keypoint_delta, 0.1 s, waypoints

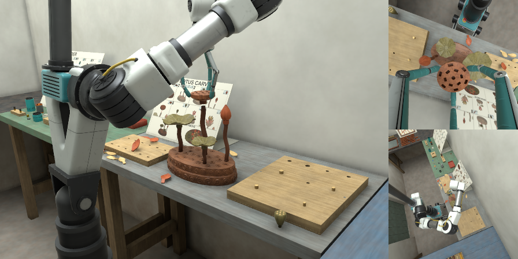R 20 257 1194, -1 100 0, -58 0 81, 80, tips 0 -46 199, 40 24 199, -41 24 199. Base. Camera 543, -1 31 95, 100 4 0

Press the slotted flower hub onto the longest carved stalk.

R500506499491499513509499487t500519498i474485495m525485495
